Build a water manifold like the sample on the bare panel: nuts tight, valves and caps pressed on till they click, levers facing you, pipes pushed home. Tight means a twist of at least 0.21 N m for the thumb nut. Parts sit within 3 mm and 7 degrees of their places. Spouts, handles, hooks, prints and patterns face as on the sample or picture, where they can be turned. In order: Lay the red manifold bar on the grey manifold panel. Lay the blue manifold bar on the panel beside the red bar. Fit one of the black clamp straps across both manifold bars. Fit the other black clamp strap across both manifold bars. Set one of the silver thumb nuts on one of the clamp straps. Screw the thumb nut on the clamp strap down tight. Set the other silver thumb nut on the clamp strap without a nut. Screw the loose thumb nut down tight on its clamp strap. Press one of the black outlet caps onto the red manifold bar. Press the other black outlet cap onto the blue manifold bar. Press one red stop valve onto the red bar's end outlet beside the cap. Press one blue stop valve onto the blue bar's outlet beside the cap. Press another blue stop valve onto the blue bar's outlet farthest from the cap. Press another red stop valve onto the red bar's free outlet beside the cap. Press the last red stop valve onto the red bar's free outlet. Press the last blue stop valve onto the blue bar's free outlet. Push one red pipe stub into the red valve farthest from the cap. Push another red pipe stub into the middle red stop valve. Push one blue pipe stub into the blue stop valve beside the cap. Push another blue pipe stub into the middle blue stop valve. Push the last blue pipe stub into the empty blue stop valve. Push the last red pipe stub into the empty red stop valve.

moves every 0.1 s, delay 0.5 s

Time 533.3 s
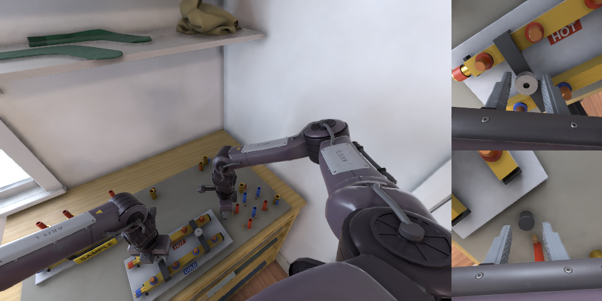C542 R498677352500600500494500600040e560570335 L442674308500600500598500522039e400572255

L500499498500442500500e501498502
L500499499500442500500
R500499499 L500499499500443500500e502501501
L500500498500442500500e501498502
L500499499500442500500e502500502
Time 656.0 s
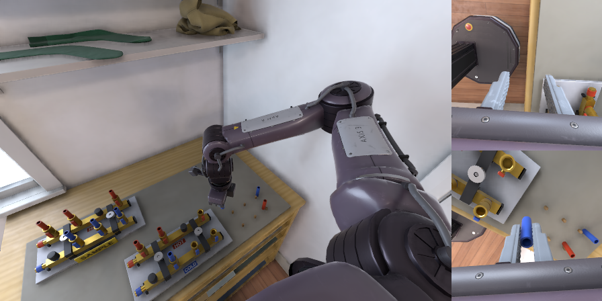C542 R488646334504599512528487595014e552548338 L421648254500600500447500585045e373548207

R495514492
R501508500
hold
hold
hold
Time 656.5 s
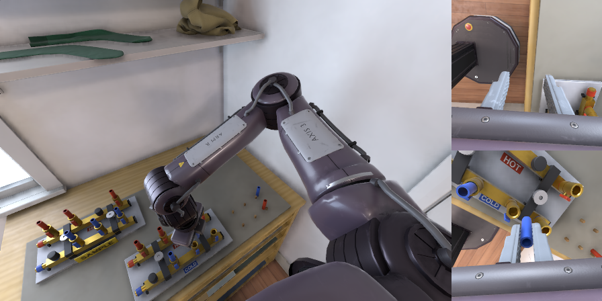C542 R472650314505598518527481594014e521546336 L421648255501600500447500585045e374548207

R500501499
R501503500
R502506500
R501507500
R501506498
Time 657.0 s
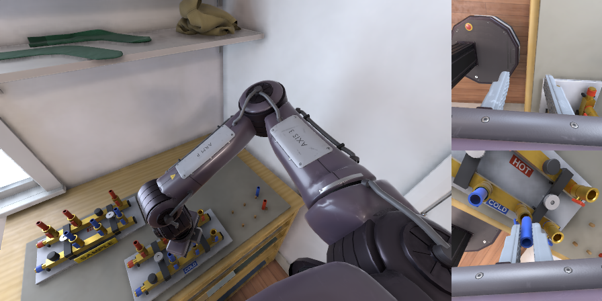C542 R471653313505598518527481594014e520548336 L421648254500600500447500585045e374548206

R500504496498500500500
R501505496494500501500
R501506496491500502500
R501507497489500503500
R501508498489500503500
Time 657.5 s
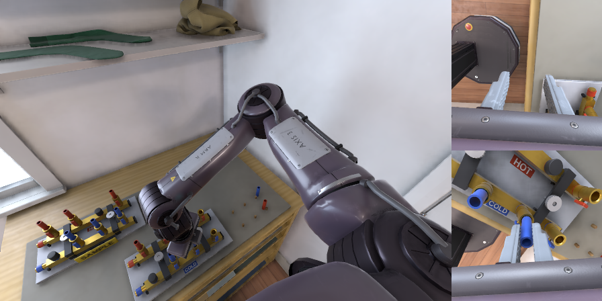C542 R471656313505598518527481594014e519550336 L421648254500600500447500585045e374548207

R502511500491500503500
R502513500493499502500
R501518500
R501523499
R501524499498500500500
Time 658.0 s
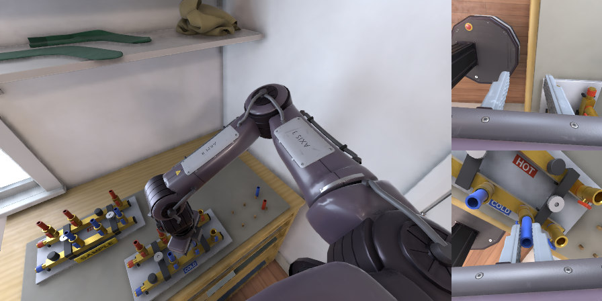C542 R471656314503600508528491596014e526550338 L421648255500600500447500585045e373548207

R501518499
R502515498
R502513498
R501512498
R501511498
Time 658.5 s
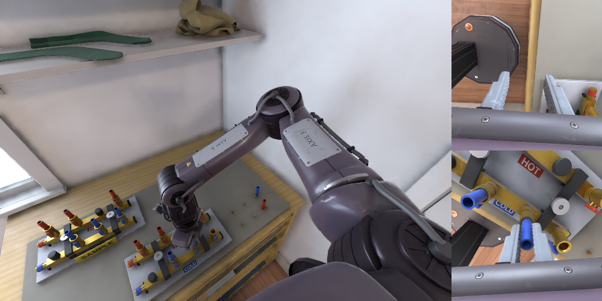C542 R471660316500600501527499596014e529553339 L421648255500600500447500585045e373548208

R501507498
R502502498e498499500
R502498498
R501494498
R501493498
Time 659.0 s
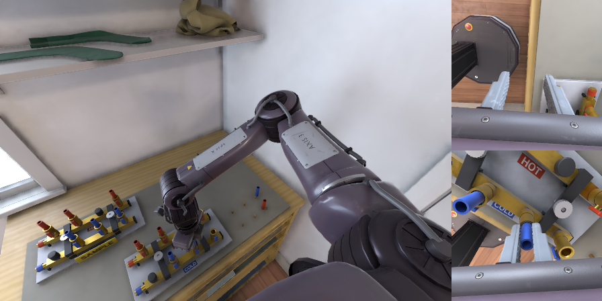C542 R471661316500600501528499596014e529554339 L420648255500600500447500585045e373548208

hold
hold
hold
R501494498
R501496498
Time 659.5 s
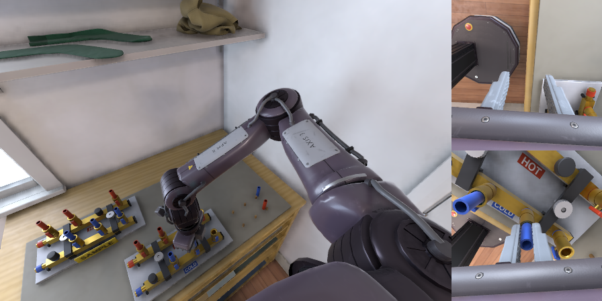C542 R472661314500600501528499596014e530553338 L421647254501600500447500585045e374548206

R501497498
R501499498500500500512
hold
hold
hold
R502499500
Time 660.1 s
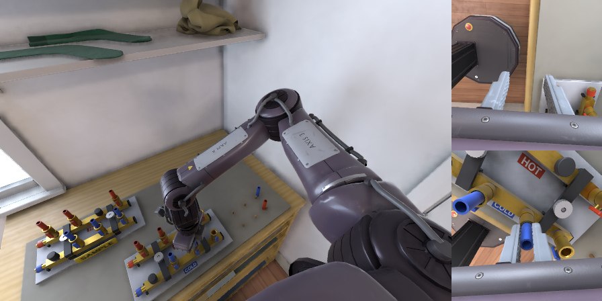C542 R471661314500600501528499596014e530553338 L421647254500600500447500585045e374548206

R502495500
R501488500
R502474501
R505462503e511478500
R515461514e524475500
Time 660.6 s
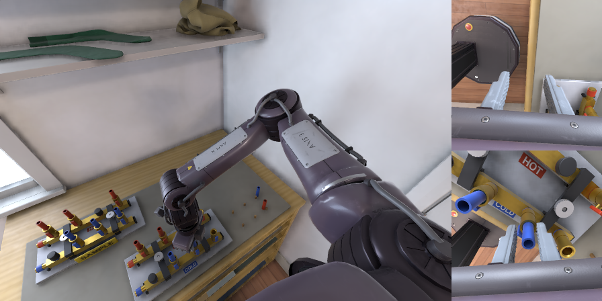C542 R472661314500600501528499596026e530553339 L421647254500600500447500585045e374548207

R527468526500500500504
R537481536
R541493541
R542498543e544499493
R542500543e539500491
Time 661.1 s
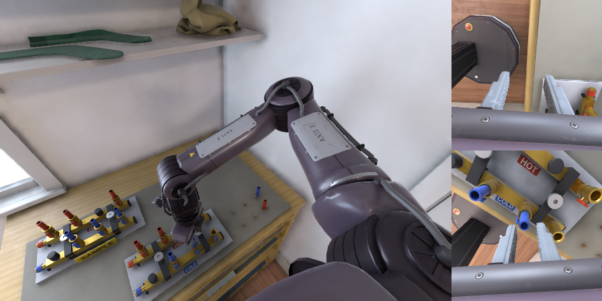C542 R474646318500600501528499596026e537544339 L421648254501600500447500585045e374548207

R541505542e533506491
R541512541e529508491
R541521541e521512493
R541528542e516518495
R542532542e510520497
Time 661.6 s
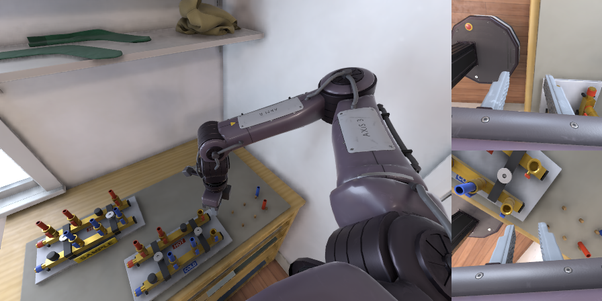C542 R498641342500600500528500596030e563542335 L421647254500600500447500585045e373548206

R541533542e504520499
R539532540
R536529536
R525520526
R514511515
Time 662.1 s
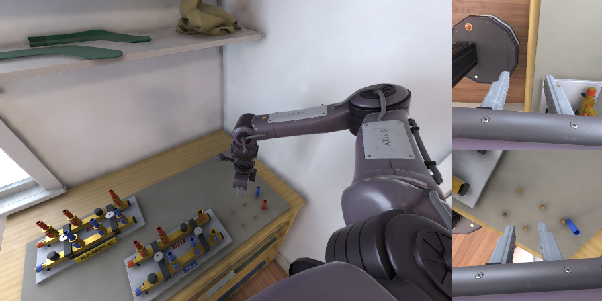C542 R519654363500600500528500596030e576549331 L421647255500600500447500585045e373548206

R505504506
R501500500
hold
hold
R500503497
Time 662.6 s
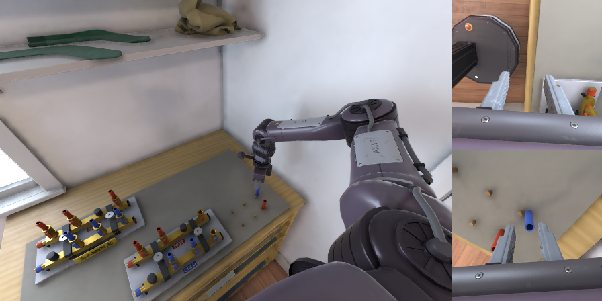C542 R536668380500600500528500596030e575556331 L421647254500600500447500585045e373548206

R501509495
R501518495
R501524496
R500521498
R500512499500500500470
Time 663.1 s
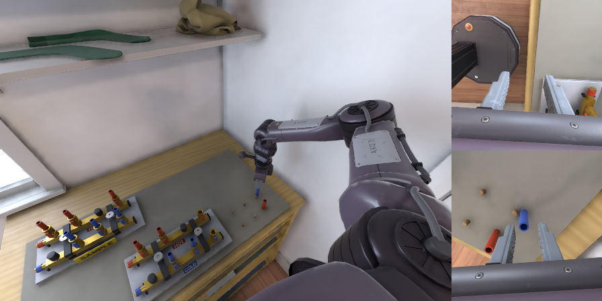C542 R536669380500600501528499596030e575556331 L421647254500600500447500585045e373548206

R500505499
hold
hold
hold
hold
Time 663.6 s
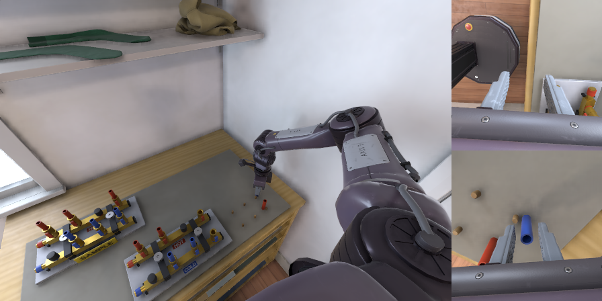C542 R536679379500600500528500596030e571561332 L421647254500600500447500585045e373548206

R500497499
R500492499
R500484498
R499470498
R498456496
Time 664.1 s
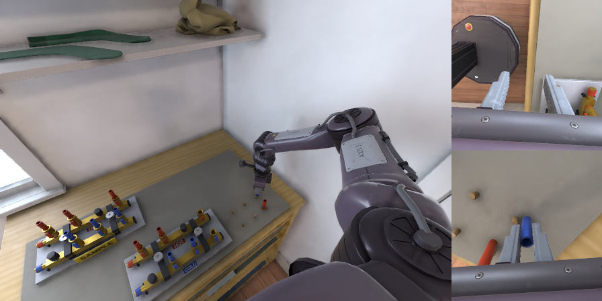C542 R536679379500600500528500596014e571561333 L421647254500600500447500585045e373548206

R490450487
R481451476501500499500
R470455464503500498500
R461463455504500498500
R458479451504500499500
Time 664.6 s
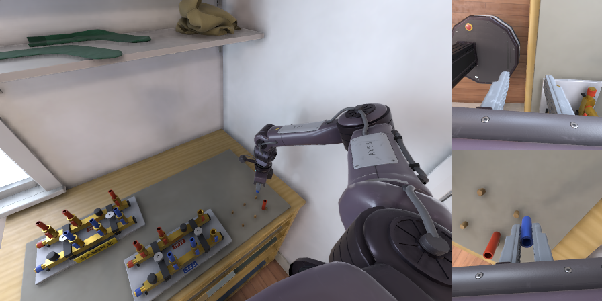C542 R535664378500600501528499596014e577556330 L421647254500600500447500585045e373548206

R457492451504500499500e478495512
R458499451504500499500
R459499451504500499500
R458500451504500499500e449496519
R459501452504500499500e439490517
